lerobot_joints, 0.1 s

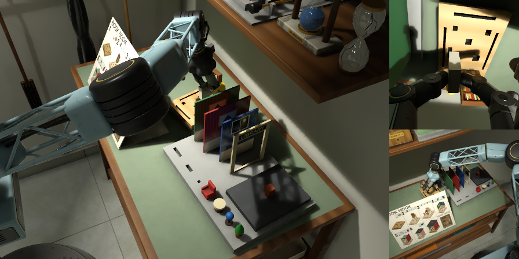R joints 28 63 74 94 -73 61 -44, 819 218 155, 26 12 -96, -28 96 4, 12, tips 0 -19 175, 30 95 176, 0 16 177, -30 103 173. Torso joints 466. Base. Camera 374 -699 973, 28 64 -71, 92 -40 0
{"j1.pos": 28.1, "j2.pos": 62.5, "j3.pos": 74.2, "j4.pos": 93.6, "j5.pos": -72.8, "j6.pos": 60.8, "j7.pos": -43.9, "grip.pos": 8, "thumb_x.pos": 0.0, "thumb_y.pos": -19.2, "thumb_z.pos": 175.0, "index_x.pos": 30.3, "index_y.pos": 94.9, "index_z.pos": 175.6, "middle_x.pos": 0.0, "middle_y.pos": 16.1, "middle_z.pos": 177.2, "ring_x.pos": -30.3, "ring_y.pos": 102.9, "ring_z.pos": 173.4, "t1.pos": 466.0, "forward.pos": 0.0, "left.pos": 0.0, "turn_left.pos": 0.0}

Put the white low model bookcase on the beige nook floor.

{"j1.pos": 24.9, "j2.pos": 65.7, "j3.pos": 71.8, "j4.pos": 88.2, "j5.pos": -71.6, "j6.pos": 62.7, "j7.pos": -44.6, "grip.pos": 0, "thumb_x.pos": 0.0, "thumb_y.pos": -5.7, "thumb_z.pos": 170.1, "index_x.pos": 30.3, "index_y.pos": 94.9, "index_z.pos": 175.5, "middle_x.pos": 0.0, "middle_y.pos": -4.9, "middle_z.pos": 167.5, "ring_x.pos": -30.3, "ring_y.pos": 108.0, "ring_z.pos": 169.6, "t1.pos": 464.6, "forward.pos": 0.1, "left.pos": 0.0, "turn_left.pos": 0.0}
